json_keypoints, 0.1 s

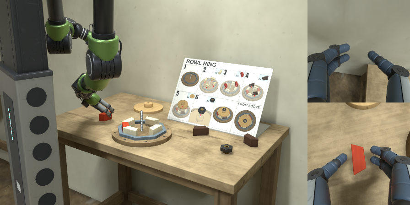R 286 220 41, 68 9 -73, 18 -98 5, 46, tips 0 -32 146, 12 31 147, -12 31 146. L 481 619 262, 74 35 -57, 42 -91 0, 36, tips 0 27 145, 12 -26 146, -12 -26 146. Base. Camera -436 -1231 600, 54 79 -31, 83 -56 0
{"right": {"points": [204.7, 209.1, 128.2, 280.0, 252.3, 39.0, 291.9, 187.1, 42.1], "thumb": [0.0, -32.3, 145.7], "index": [11.5, 31.4, 146.6], "middle": [-11.5, 31.0, 146.4]}, "left": {"points": [392.2, 577.1, 330.4, 493.4, 593.6, 262.0, 469.6, 644.4, 262.0], "thumb": [0.0, 27.2, 145.2], "index": [11.5, -26.0, 146.1], "middle": [-11.5, -26.1, 146.1]}, "base": [0.0, 0.0, 0.000]}

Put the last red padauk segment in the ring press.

{"right": {"points": [205.7, 209.5, 115.6, 280.7, 253.5, 26.4, 292.9, 187.9, 29.4], "thumb": [0.0, -32.5, 145.8], "index": [11.5, 30.9, 146.6], "middle": [-11.5, 30.7, 146.4]}, "left": {"points": [392.1, 577.3, 330.3, 493.3, 593.8, 261.9, 469.5, 644.5, 261.9], "thumb": [0.0, 27.1, 145.1], "index": [11.5, -25.3, 146.1]}, "base": [0.0, 0.1, 0.000]}
